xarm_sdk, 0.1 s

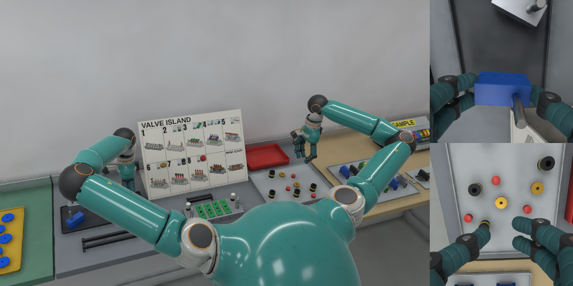R 434 -335 156, 0 0 -100, 100 1 0, 22, tips 0 -20 145, 12 19 146, -12 19 147. L 507 337 77, 0 0 -100, 100 -9 0, 51, tips 0 35 146, 12 -33 147, -12 -33 147. Base. Camera -485 438 982, 76 -32 -57, -35 -94 7
right.set_servo_cartesian([434.5, -334.9, 156.2, 180.0, -0.1, 90.9])
right.set_gripper_position(147)
right.move_thumb(0.0, -20.0, 145.0)
right.move_index(11.5, 19.0, 146.4)
right.move_middle(-11.5, 19.0, 146.7)
left.set_servo_cartesian([507.0, 336.6, 77.1, 179.9, -0.1, 85.1])
left.set_gripper_position(343)
left.move_thumb(0.0, 35.4, 145.6)
left.move_index(11.5, -32.5, 146.7)
left.move_middle(-11.5, -32.6, 146.7)
base.move(0.0, 0.0, 0.0)

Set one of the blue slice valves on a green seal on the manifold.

right.set_servo_cartesian([434.4, -335.0, 156.2, 180.0, -0.1, 90.9])
right.set_gripper_position(151)
right.move_thumb(0.0, -20.7, 145.2)
right.move_index(11.5, 19.5, 146.6)
right.move_middle(-11.5, 18.7, 146.8)
left.set_servo_cartesian([504.8, 329.3, 95.2, 179.9, -0.1, 85.1])
left.set_gripper_position(243)
left.move_thumb(0.0, 21.7, 142.8)
left.move_index(11.5, -20.9, 144.7)
left.move_middle(-11.5, -21.0, 144.7)
base.move(-0.2, -0.2, 0.0)
